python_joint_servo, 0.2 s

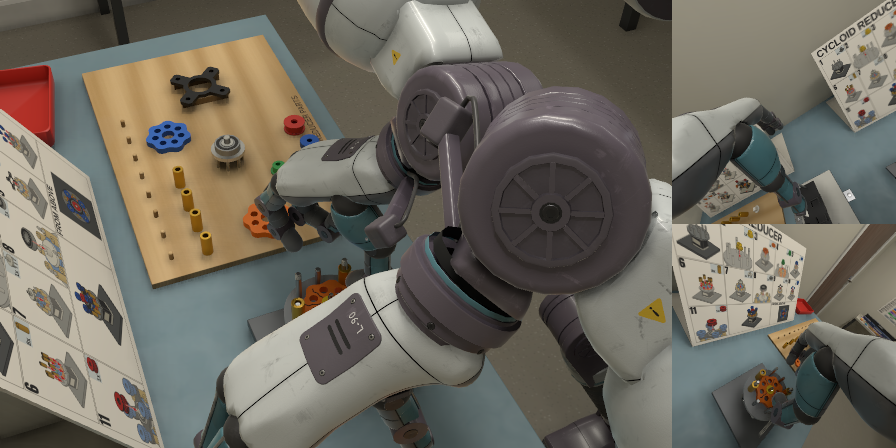R joints 150 16 -106 114 91 -107 153, 626 22 928, 0 -1 -100, 49 -87 1, 36, tips 23 19 141, 23 97 143, 9 54 93. L joints 112 56 -48 115 65 -97 47, 735 277 1046, 0 0 -100, -100 0 0, 119, tips 22 14 152, 30 -130 154, 6 -130 154. Torso joints 284. Camera 824 529 1538, -27 -65 -72, -93 37 1
right.servo_j([2.610, 0.282, -1.854, 1.998, 1.586, -1.866, 2.676])
right.gripper.move(0.036)
right.move_thumb(0.023, 0.019, 0.141)
right.move_index(0.023, 0.097, 0.143)
right.move_middle(0.009, 0.054, 0.093)
left.servo_j([1.947, 0.983, -0.837, 2.004, 1.133, -1.696, 0.815])
left.gripper.move(0.119)
left.move_thumb(0.022, 0.014, 0.152)
left.move_index(0.030, -0.130, 0.154)
left.move_middle(0.006, -0.130, 0.154)
torso.move(0.284)

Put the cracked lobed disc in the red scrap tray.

right.servo_j([2.650, 0.230, -1.904, 1.942, 1.673, -1.840, 2.742])
right.move_middle(0.009, 0.054, 0.092)
left.servo_j([1.947, 0.981, -0.838, 2.003, 1.131, -1.695, 0.816])
